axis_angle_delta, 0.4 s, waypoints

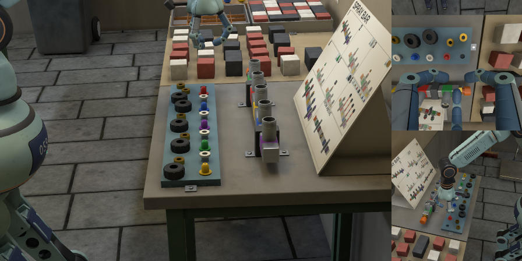R 473 241 139, 1 0 -100, 52 86 1, 32, tips 0 -24 133, 21 12 133, -21 12 133. Base. Camera 447 -1407 647, -1 91 -41, 100 -1 -4

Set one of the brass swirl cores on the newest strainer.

position: -6.9 2.1 -5.4; rotation: 0.09 0.99 0.12 0.4; thumb: 0.0 0.0 0.0; index: 0.0 0.0 0.0; middle: 0.0 0.0 0.0
base: 0.0 0.0 0.0
